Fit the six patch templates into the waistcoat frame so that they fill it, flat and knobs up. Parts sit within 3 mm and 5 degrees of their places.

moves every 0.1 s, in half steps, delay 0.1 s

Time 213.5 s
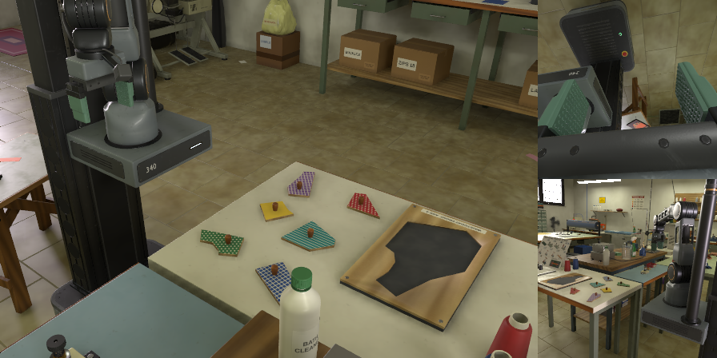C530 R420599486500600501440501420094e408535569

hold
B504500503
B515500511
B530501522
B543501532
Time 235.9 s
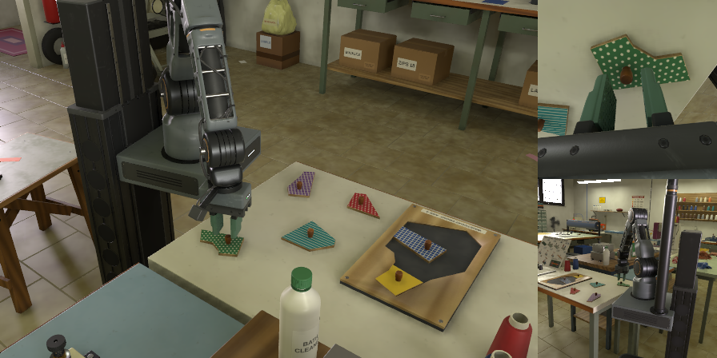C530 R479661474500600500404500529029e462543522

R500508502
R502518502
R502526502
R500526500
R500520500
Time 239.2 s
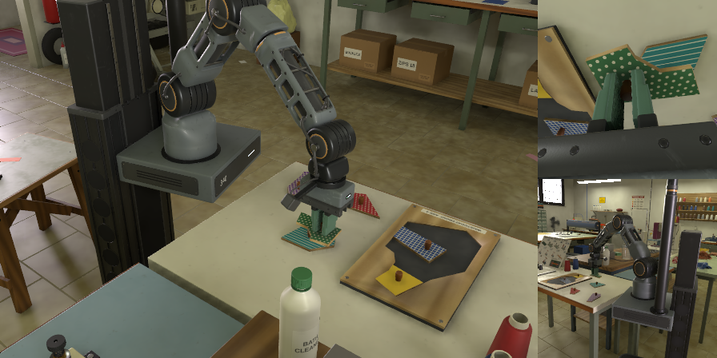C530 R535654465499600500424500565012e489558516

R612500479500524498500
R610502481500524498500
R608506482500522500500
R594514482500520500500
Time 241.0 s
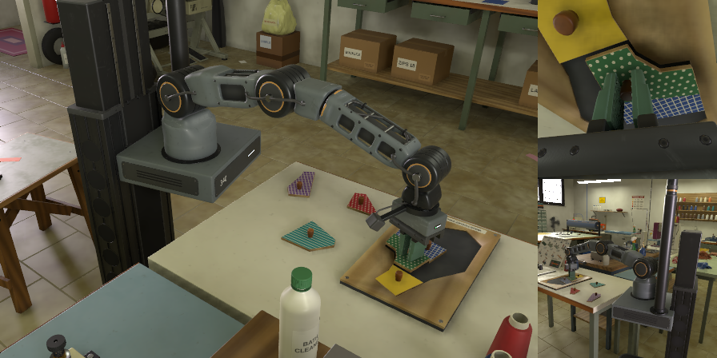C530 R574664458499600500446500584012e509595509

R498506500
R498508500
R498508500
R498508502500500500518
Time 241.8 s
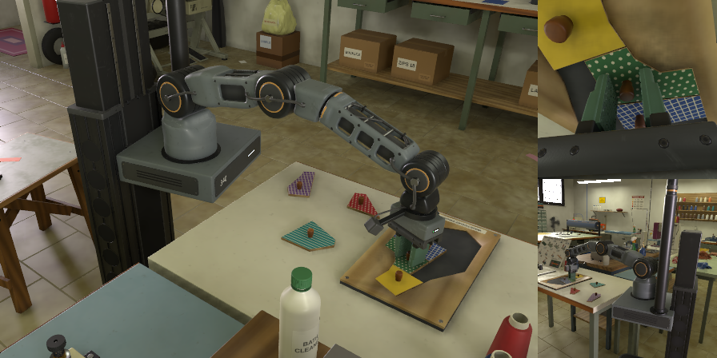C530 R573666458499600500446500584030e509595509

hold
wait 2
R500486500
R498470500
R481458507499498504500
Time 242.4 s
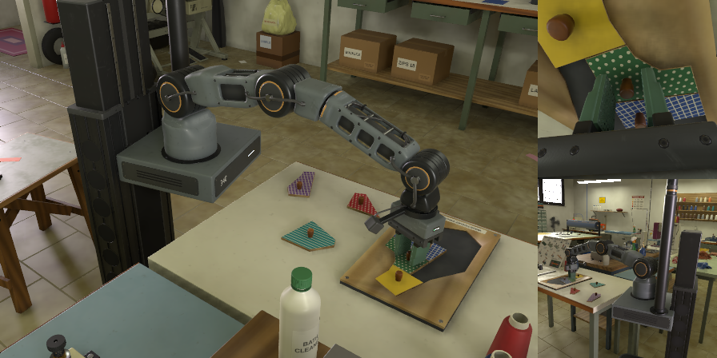C530 R573663458500600500446500584030e509593510

R460458515495496507500
R429464526492494512500
R405478538489490516500
R392488543487490518500
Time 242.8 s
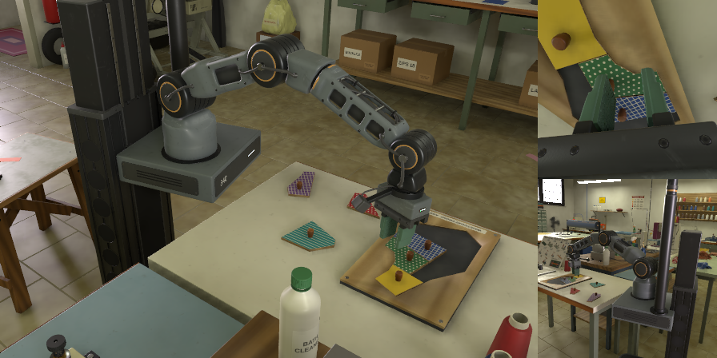C530 R560656463492600494442500581030e503573515

R390494545485490521500
R392496543485490521500
R394498542485490519500
R405500538487490516500
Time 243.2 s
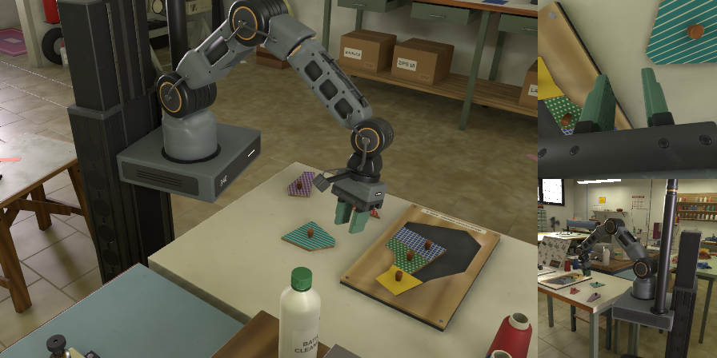C530 R537655472480596483436501577030e493557523

R421506534490492514500
R440512526492494512500
R455518520493496509500
R475518510
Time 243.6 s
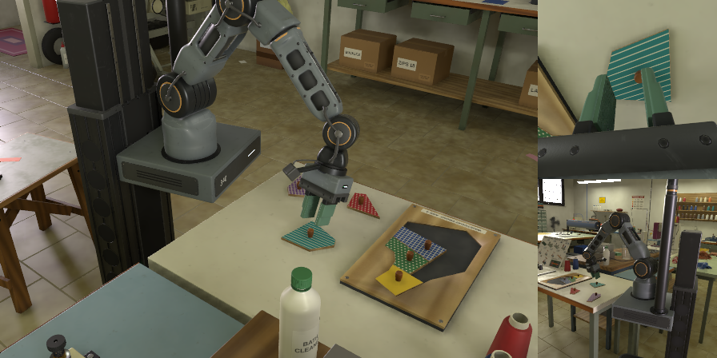C530 R523657478473593475432500573030e488551527

R492516503498498502500
R498510500
hold
hold
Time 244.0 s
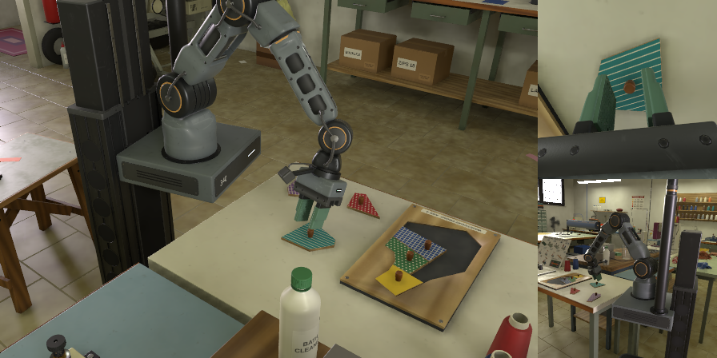C530 R522659479473593474431500573030e489552527

hold
R502508500
R502518500
R500526500
R500526500
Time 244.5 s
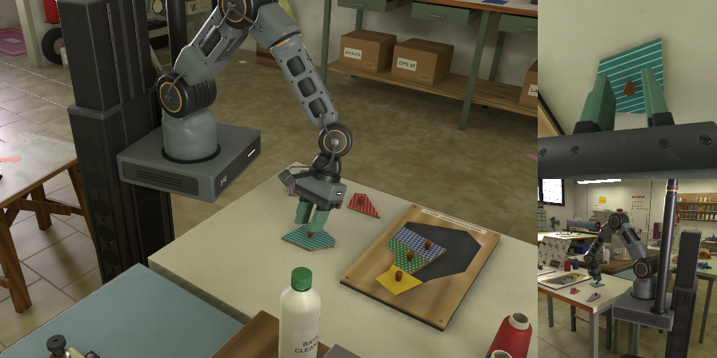C530 R522663479473593474431500573030e490553526

R500520500
R500514500
hold
R500502500
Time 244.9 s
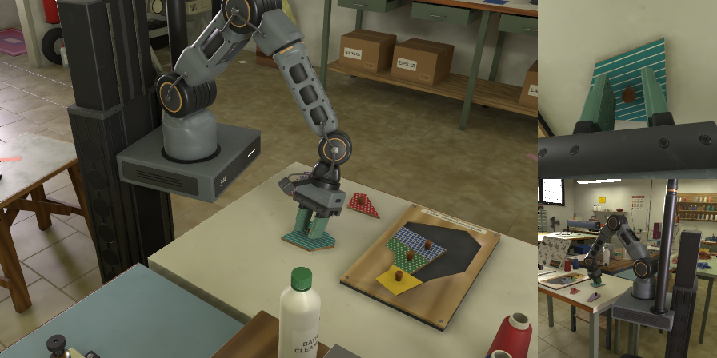C530 R522666479473593474431500573030e492555525

hold
R500500500500500500470
hold
hold
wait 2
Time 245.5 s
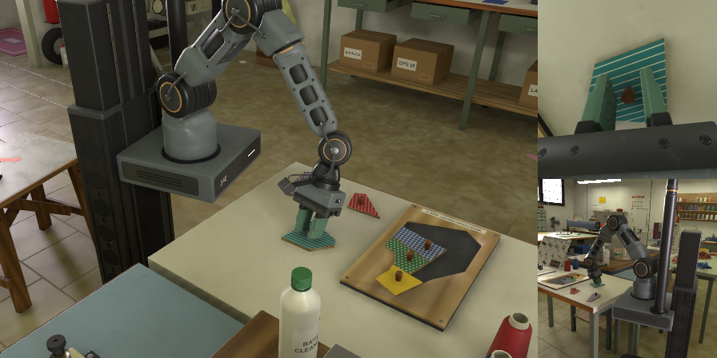C530 R522666479473593474431500573019e492555525

hold
hold
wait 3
R500486500
R502470500
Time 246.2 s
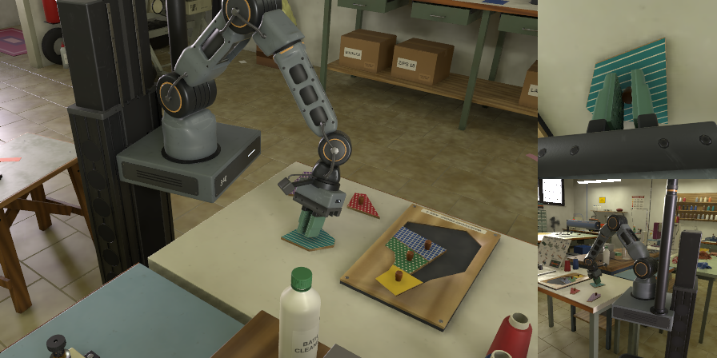C530 R522666479473593474431500573012e491554525

R510452498500496500500
R524446498500488500500
R544452495500476500500
R559466492500468500500
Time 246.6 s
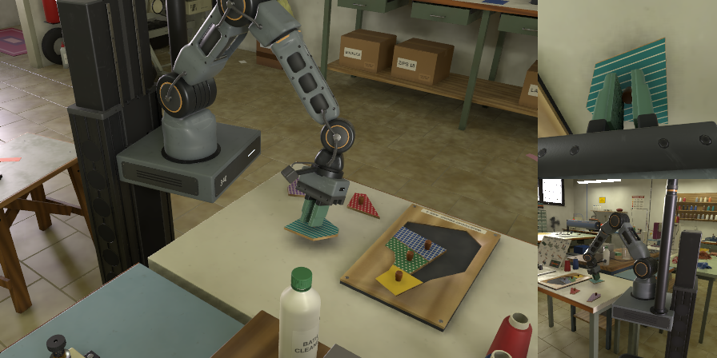C530 R526656478475593473427500568012e489551529

R567480491500464500500
R570490492500462500500
R570494492500462500500
R572498492500462500500
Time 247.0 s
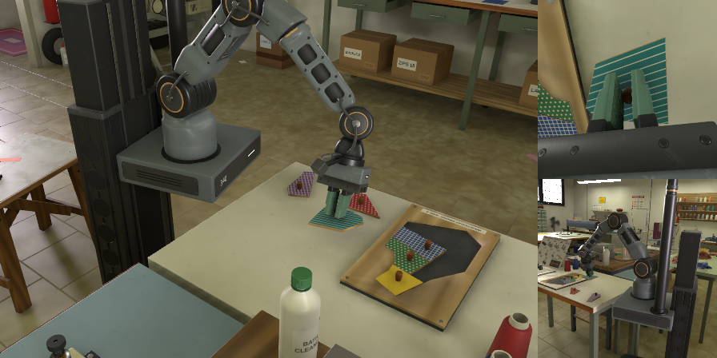C530 R540652477482593467412500547012e493554529

R571500490500462500500
R572500492500462500500
R570500492500462498500
R570500492500462498500
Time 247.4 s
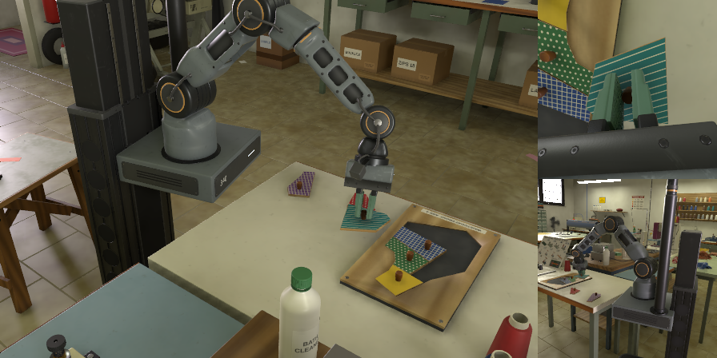C530 R555652475492593464402499521012e499558528

R570500492500462500500
R570500492500462500500
R570500492500462498500
R572498494500462498500
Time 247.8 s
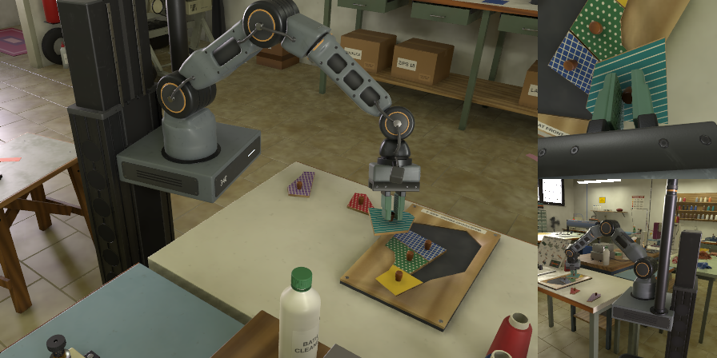C530 R569652473502593463400500493012e504565527

R570498494500464500500
R570498494500462500500
R570500494500462500500
R570502494500462498500
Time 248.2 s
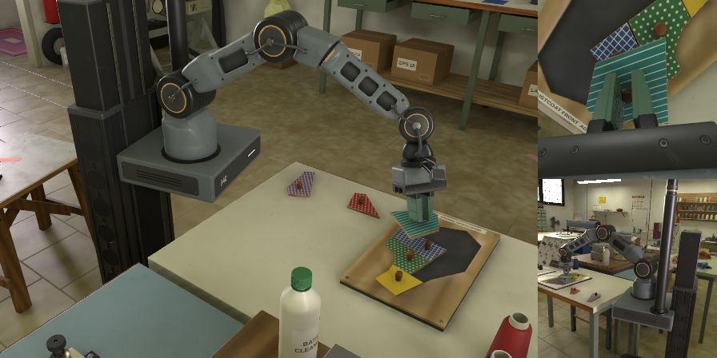C530 R584652472512593465406500467012e510573525

R570504494500462498500
R566508495500464500500
R562514496500468500500
R552522495500472500500
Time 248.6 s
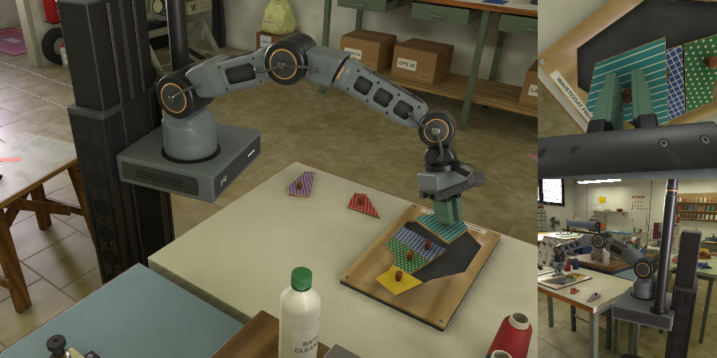C530 R599653471520593470418500443012e516588523

R536528496500480498500
R522536498500488498500
R510528498
R504518499500498500500
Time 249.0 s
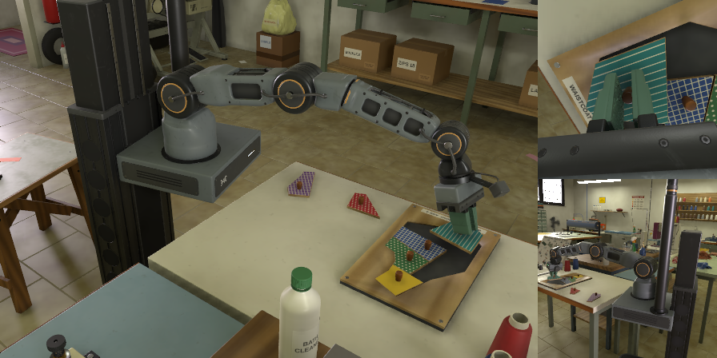C530 R605660471525593473426500433012e519600522

R500508500
hold
hold
hold
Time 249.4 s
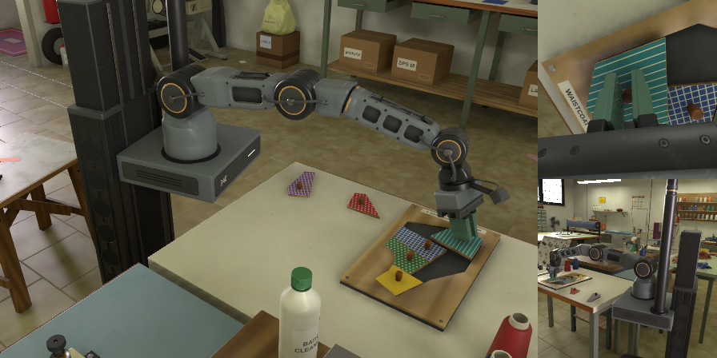C530 R606662471525593473426500433012e519601522

R500502500500502500500
R498502500500506498500
R498506500
R498506500
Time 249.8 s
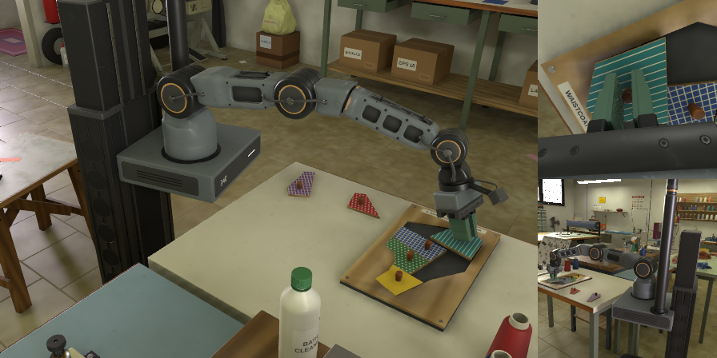C530 R605662471525593472424501435012e519600522

R500508500
R502508500500498500500
R502508500500496500500
R502506500500496500517
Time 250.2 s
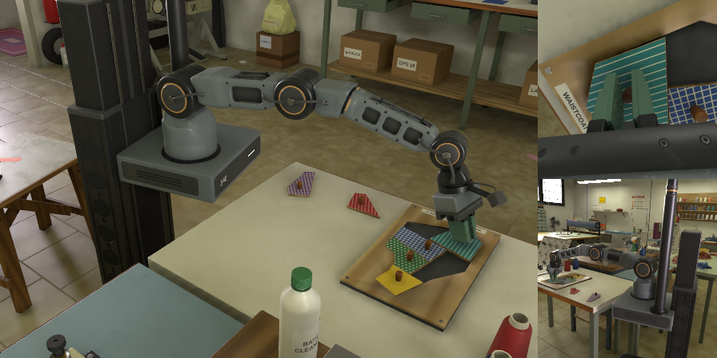C530 R606664471525593473425501434012e519601522

R502504500
R500502500500498500500
hold
hold
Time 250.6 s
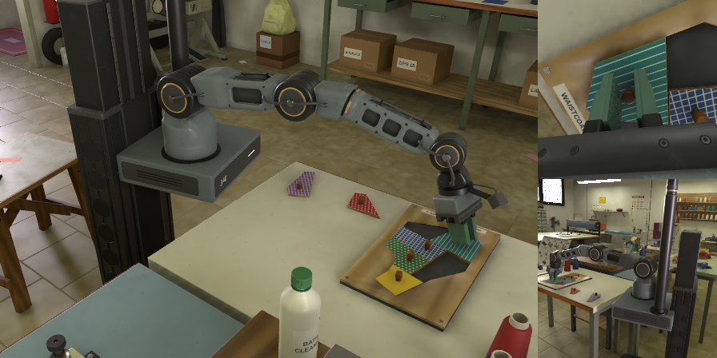C530 R606665471526593473426501432026e519601522

hold
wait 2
R500486500
R498470502
R488458512502502502500
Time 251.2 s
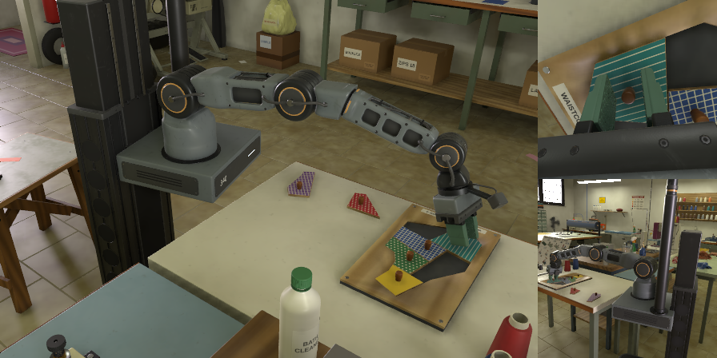C530 R606663471526593473426501433029e518599522

R470458527505504505500
R447468548510504509500
R426482565512506512500
R415496575515508514500
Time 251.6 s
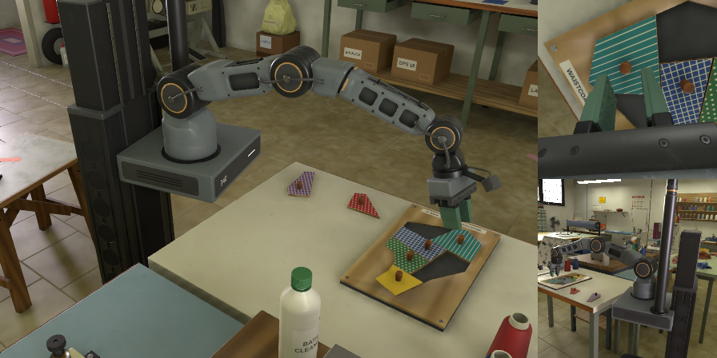C530 R598655478521595477424501434029e513579526

R414502578516508513500
R414504578516508513500
R416504577516508513500
R418504577516508513500
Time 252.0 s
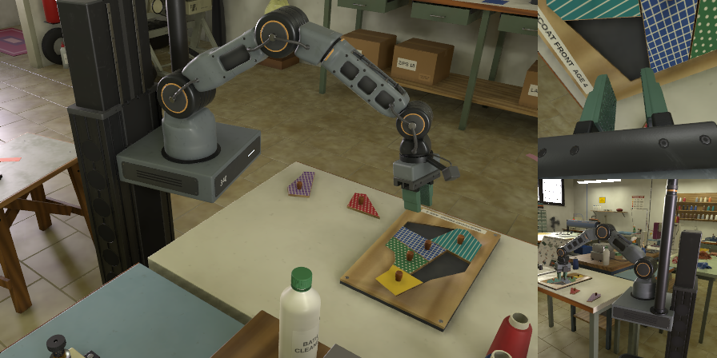C530 R580655494511598486421501439029e505563532

R419506575516508511500
R426508567514508510500
R437512557512506510500
R453516545510504509500
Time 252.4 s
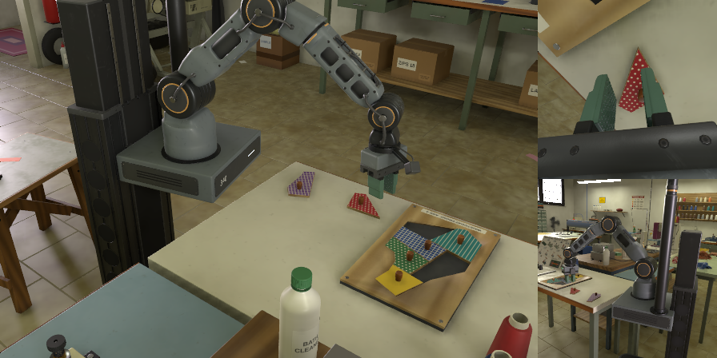C530 R563656509504600496417500444029e499555537

R467520532507504505500
R483520517505502503500
R493516507
R500510500
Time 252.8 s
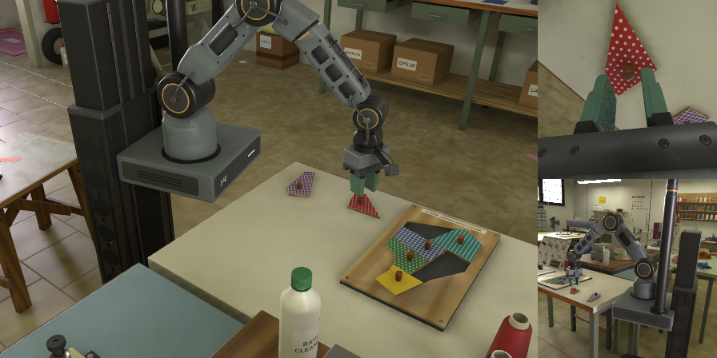C530 R557660514500600500416500445029e498554538

hold
hold
hold
R500510500
R498520500
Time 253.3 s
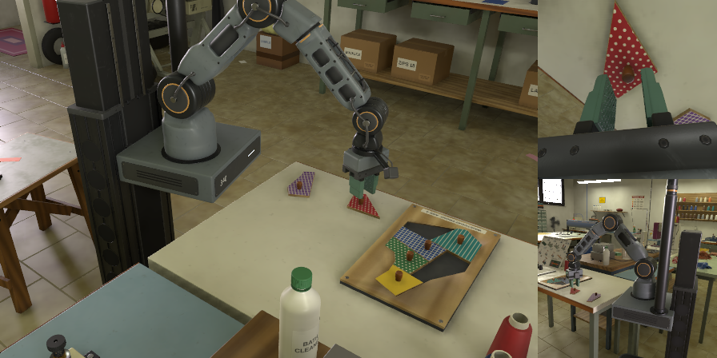C530 R557661514500600500416500445029e499555537

R498526500
R500526500
R500522500
R502514500
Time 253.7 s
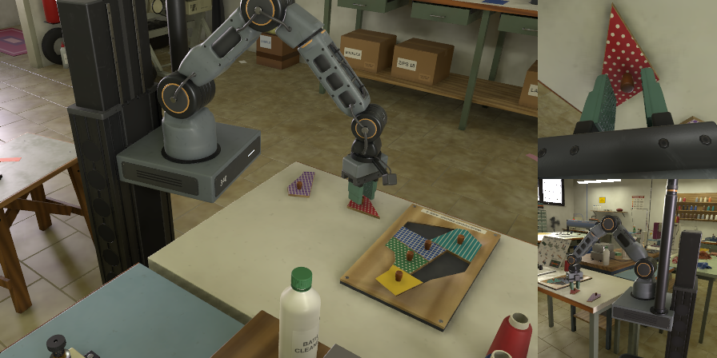C530 R557667514500600500416500445029e501557536

R500506500
hold
hold
R500500500500500500470
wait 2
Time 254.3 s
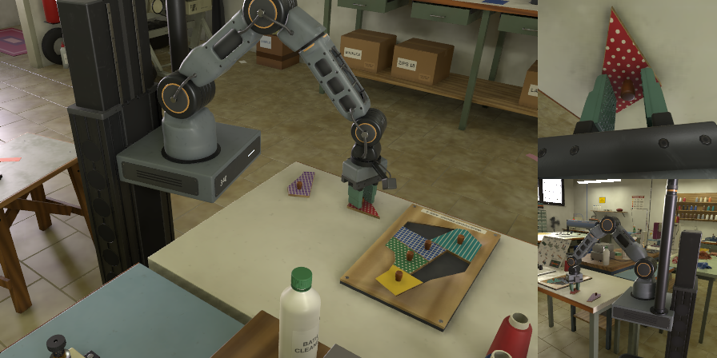C530 R557668514500600500416500445029e502557536

hold
hold
hold
hold
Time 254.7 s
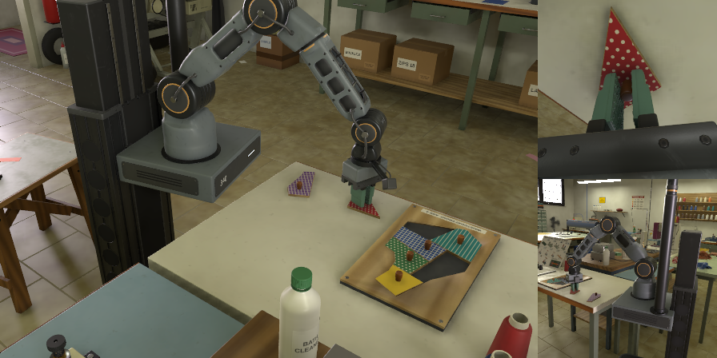C530 R557668514500600500416500445012e502557536

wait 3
R500486500
R500472500
R505454495500494500500
R512448488500486500500
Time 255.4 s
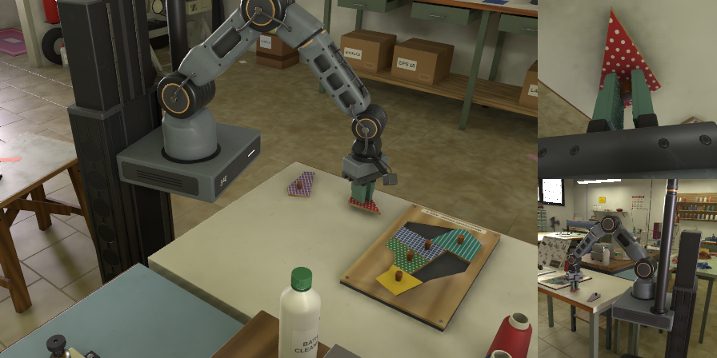C530 R558663514500600500417500444012e499555537

R522452476500476500500
R531466468500468500500
R537478465500464500500
R537486467500464500500
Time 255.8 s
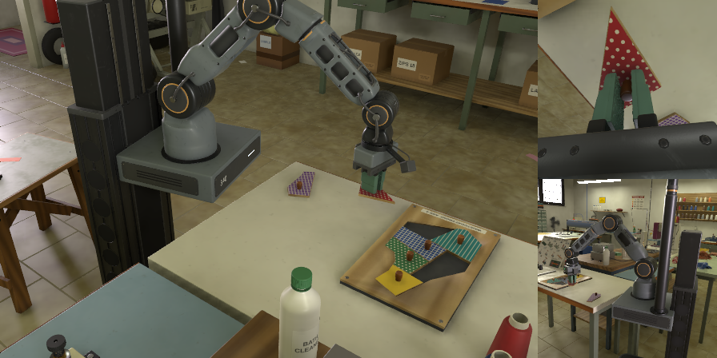C530 R564655508500600500431500428012e500556535

R537494467500462500500
R537498465500462500500
R536500463500464500500
R537498465500464500500
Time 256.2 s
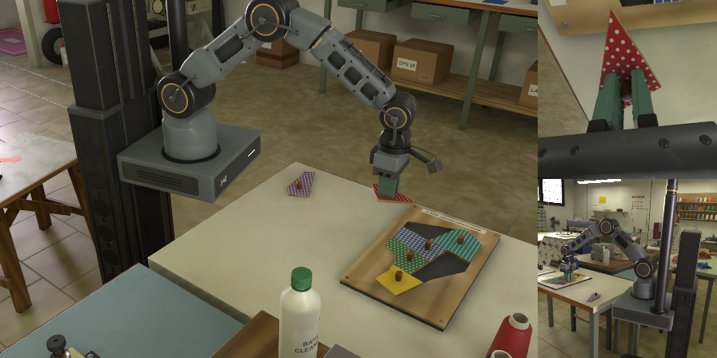C530 R571654501500600501453501412012e504562532

R537500465500462500500
R537500465500462498500
R537502465500464498500
R537502465498464500500
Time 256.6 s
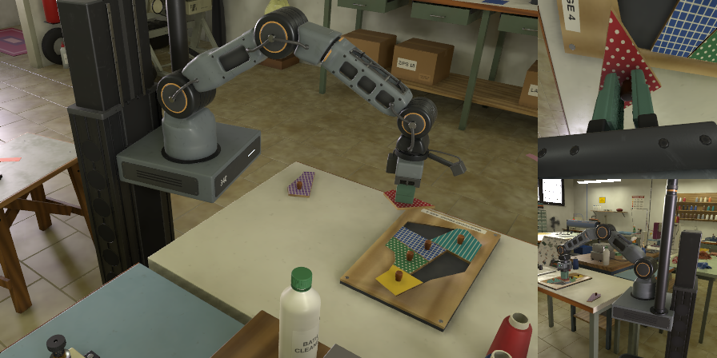C530 R579654494500600501478501402012e509571528

R537506465498464500500
R537510467500464500500
R531514470500468500500
R528520475500472500500
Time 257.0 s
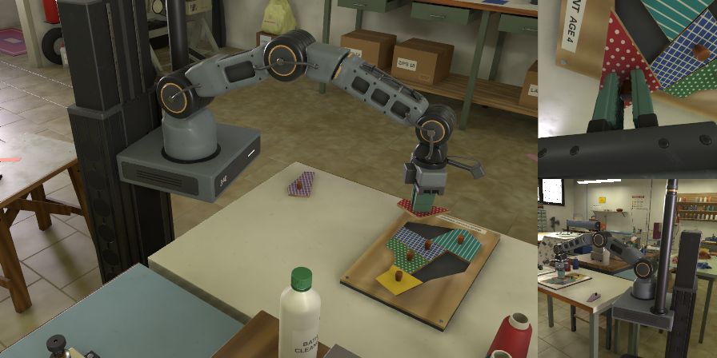C530 R587656487499600501504501400012e514583524

R519528483500480498500
R512534488500488498500
R507528493500494500500
R504518497
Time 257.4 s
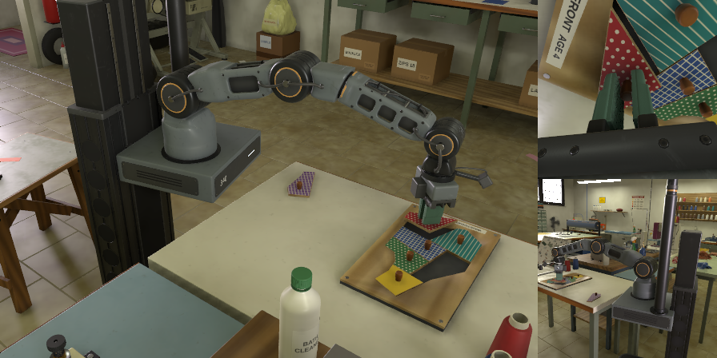C530 R590662484500600501514501401012e517592522

R500508500
hold
hold
R500504500
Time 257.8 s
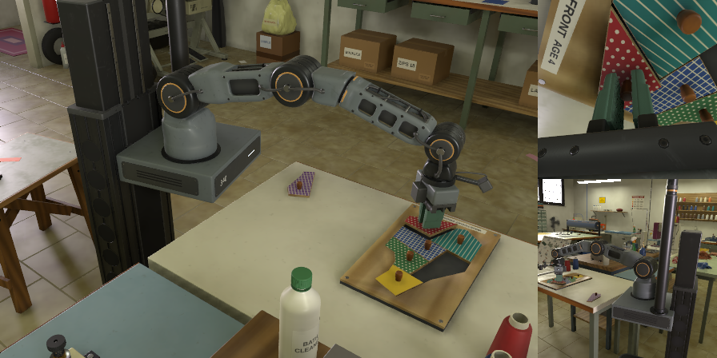C530 R590663484500600501514501401012e517593522

R498506500500500498500
R498508500
R500506500
R500508500
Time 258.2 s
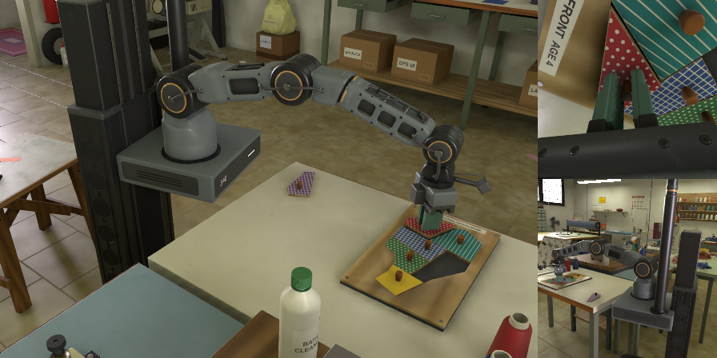C530 R590664484500600501514501401012e517593522

R500508500
R500508500
R500508500500500500517
hold
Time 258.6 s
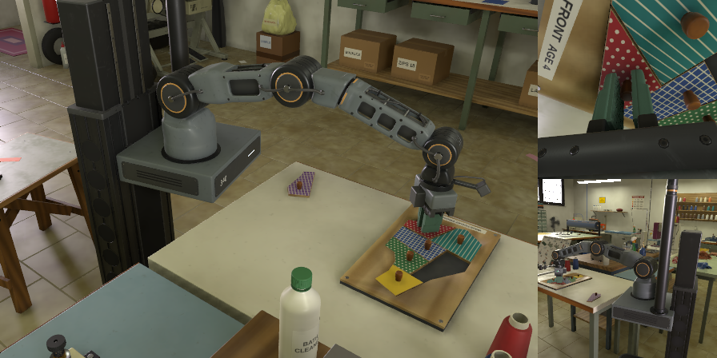C530 R590666484500600501514501401012e517593522

hold
hold
hold
hold
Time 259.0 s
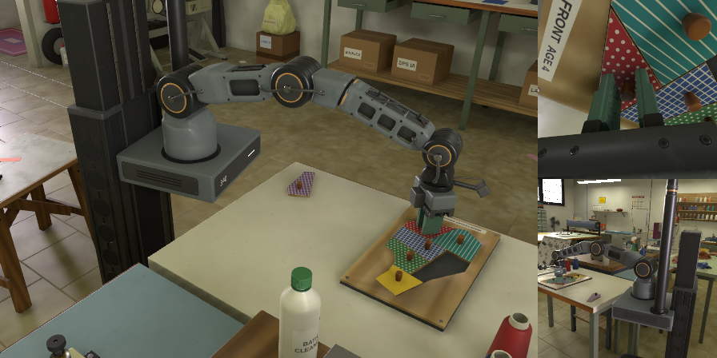C530 R590666484500600501514501401028e517593522

hold
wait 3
R500486500
R496472501
R485460509498502502500
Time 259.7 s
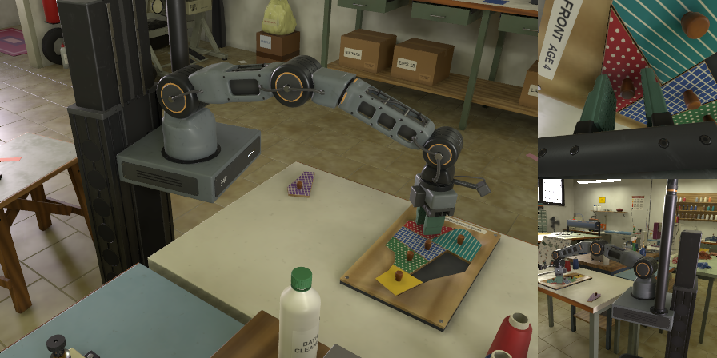C530 R589664484500600501514501401029e516592522

R469456520499506506500
R446462538500510512500
R422476552499514516500
R411488560499516518500
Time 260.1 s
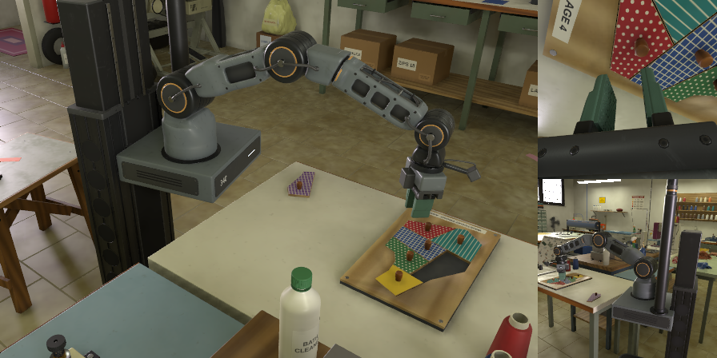C530 R579656491493600500508501400029e511575526

R407494562499516520500
R407498560500516522500
R407498562502516522500
R409498564501516520500
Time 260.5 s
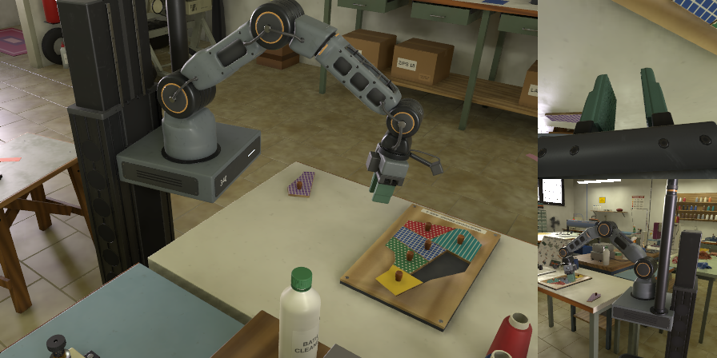C530 R559655504479598501496500400029e504561533

R409498564501516520500
R409498564503516520500
R409498564504516522500
R409498564504516522500
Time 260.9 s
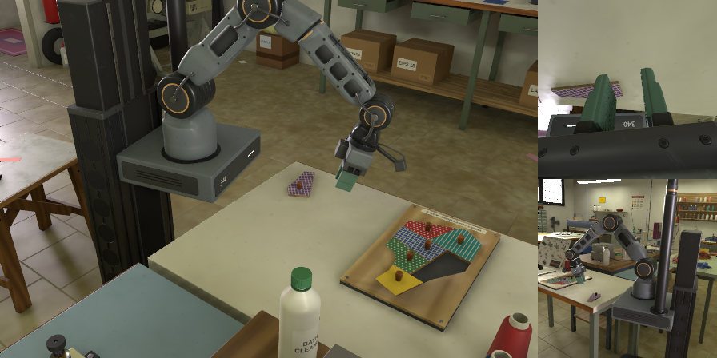C530 R540655517466594505485500401029e497553538

R413498563503516520500
R423502558505514517500
R433506548505514515500
R449512537504510513500
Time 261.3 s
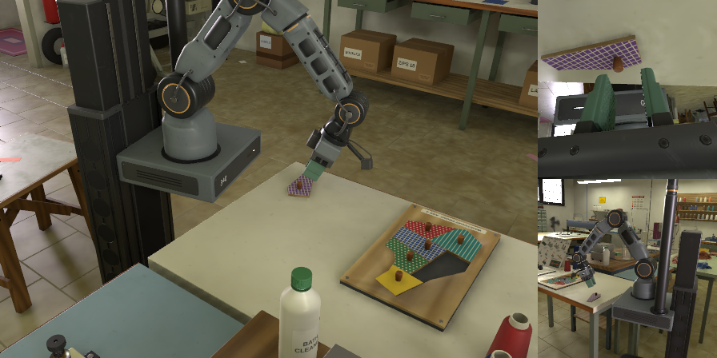C530 R523655529456589512474500403029e492548542

R464516526504506510500
R480518516503504506500
R493516507
hold
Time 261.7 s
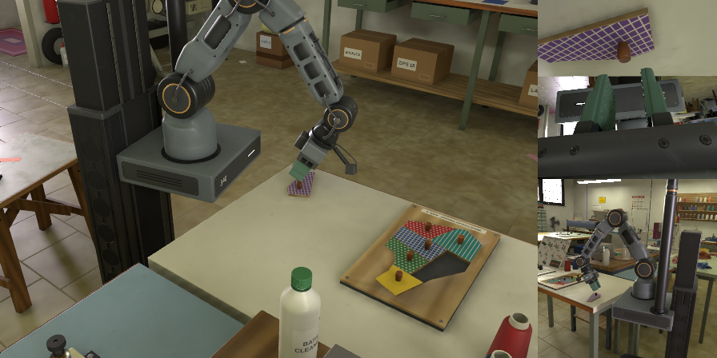C530 R518658533452587515471500404029e492548542

R500504500
hold
hold
R500508498
